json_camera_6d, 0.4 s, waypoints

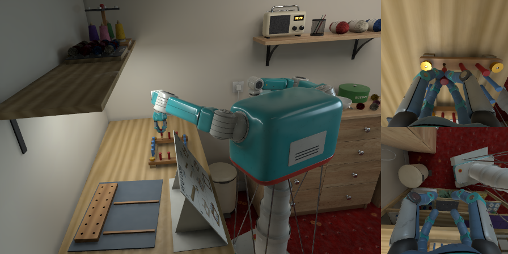R 360 -42 1515, 5 91 42, -55 37 -75, 40, tips 0 -27 123, 27 0 123, 0 26 123, -26 0 123. L -173 20 1560, 5 90 44, 64 -37 68, 6, tips 0 10 122, 10 0 122, 0 -10 122, -10 0 122. Base. Camera 792, -5 -90 -44
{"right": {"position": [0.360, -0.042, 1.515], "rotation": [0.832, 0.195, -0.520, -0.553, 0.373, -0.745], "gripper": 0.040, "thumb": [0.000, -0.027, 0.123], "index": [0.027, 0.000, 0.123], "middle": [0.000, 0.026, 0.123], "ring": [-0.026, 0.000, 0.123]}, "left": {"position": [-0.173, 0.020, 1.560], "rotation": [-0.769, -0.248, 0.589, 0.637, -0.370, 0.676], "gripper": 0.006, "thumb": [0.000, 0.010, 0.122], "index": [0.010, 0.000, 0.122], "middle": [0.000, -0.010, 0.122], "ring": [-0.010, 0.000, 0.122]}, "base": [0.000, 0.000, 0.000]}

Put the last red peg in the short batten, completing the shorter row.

{"right": {"position": [0.360, -0.042, 1.514], "rotation": [0.829, 0.200, -0.523, -0.558, 0.375, -0.741], "gripper": 0.039, "thumb": [0.000, -0.027, 0.123], "index": [0.027, 0.000, 0.123], "middle": [0.000, 0.026, 0.123], "ring": [-0.027, 0.000, 0.123]}, "left": {"position": [-0.173, 0.025, 1.562], "rotation": [-0.774, -0.248, 0.582, 0.631, -0.367, 0.683], "gripper": 0.000, "thumb": [0.000, -0.005, 0.113], "index": [-0.010, 0.000, 0.109], "middle": [0.000, 0.012, 0.107], "ring": [0.012, 0.000, 0.107]}, "base": [0.000, 0.000, 0.001]}
